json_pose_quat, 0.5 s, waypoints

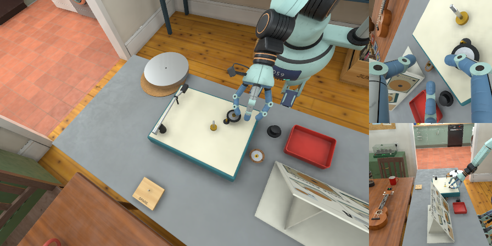R 460 -48 131, 75 11 -65, -65 -9 -76, 56, tips 0 -36 147, 30 18 147, -32 19 147. Base. Camera 766 -16 625, -34 -35 -87, -51 85 -15
{"arm": {"position": [0.460, -0.048, 0.131], "rotation": [0.317, -0.686, 0.596, -0.271], "gripper": 0.056, "thumb": [0.000, -0.036, 0.147], "index": [0.030, 0.018, 0.147], "middle": [-0.032, 0.019, 0.147]}, "base": [0.000, 0.000, 0.000]}

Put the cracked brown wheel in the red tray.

{"arm": {"position": [0.472, -0.005, 0.141], "rotation": [0.257, -0.649, 0.680, -0.223], "gripper": 0.028, "thumb": [0.000, -0.021, 0.147], "index": [0.018, 0.010, 0.147], "middle": [-0.019, 0.011, 0.147]}}
